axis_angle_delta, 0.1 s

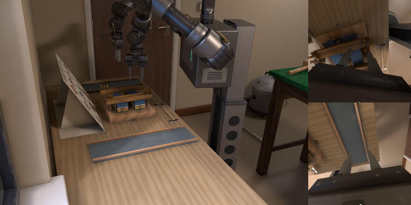R 478 -340 163, 0 1 -100, 21 -98 -1, 44. L 388 -29 148, 0 0 -100, -97 25 0, 47. Base. Camera 495 1386 661, -13 -90 -42, -99 13 2

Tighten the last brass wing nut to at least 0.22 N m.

right position: 0.0 0.1 0.0; rotation: -0.84 0.52 0.12 0.1
left position: 3.3 3.5 0.5; rotation: 0.00 0.00 1.00 14.5
base: 0.0 0.0 0.0
